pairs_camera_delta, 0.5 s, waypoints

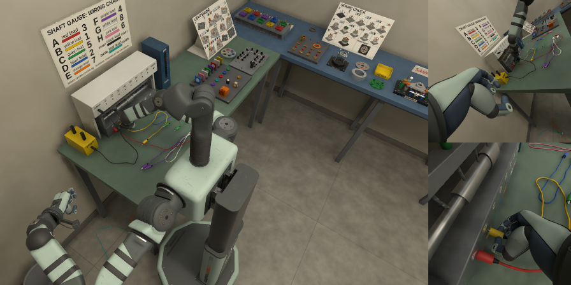R -511 -87 1563, -75 33 57, 52 -24 82, 1, tips 10 29 89, 15 48 92, 6 38 52, -8 36 47. L -514 222 1052, 10 28 96, 18 94 -29, 14, tips 14 -21 90, 14 -58 92, 5 -37 62, -8 -34 56. Base. Camera 2106, 8 -61 -79

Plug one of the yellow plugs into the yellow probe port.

R: position x=-2 y=-4 z=+0 rotation rx=+0.3 ry=-0.4 rz=-0.3 grip=-1 thumb thumb_x=+6 thumb_y=+10 thumb_z=-4 index index_x=+2 index_y=-11 index_z=-7 middle middle_x=+0 middle_y=+0 middle_z=+3 ring ring_x=+0 ring_y=-1 ring_z=+2 | L: position x=-1 y=+0 z=+1 rotation rx=+0.0 ry=+0.0 rz=+0.0 grip=-1 thumb thumb_x=+0 thumb_y=+0 thumb_z=+0 index index_x=+0 index_y=+0 index_z=+0 middle middle_x=+0 middle_y=+0 middle_z=+0 ring ring_x=+0 ring_y=+0 ring_z=+0 | base forward=+0 left=+0 turn_left=+0.0
